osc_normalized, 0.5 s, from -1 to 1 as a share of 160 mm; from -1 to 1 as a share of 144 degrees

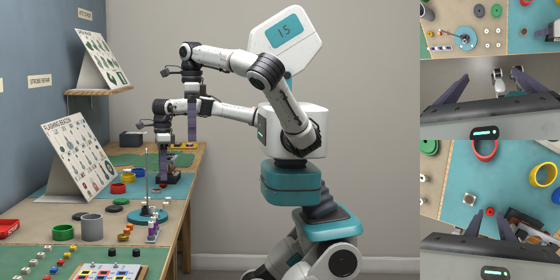R 503 -80 46, 0 0 -100, 14 -99 0, 41. L 396 193 242, 0 0 -100, 0 -100 0, 128. Base. Camera 414 1798 476, -5 -99 -15, -100 5 0

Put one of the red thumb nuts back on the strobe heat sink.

[0.005, -0.005, -0.162, 0.000, 0.000, 0.000, 0.37, 0.000, 0.000, 0.000, 0.000, 0.000, 0.000, -1.00, 0.000, 0.000, 0.000]
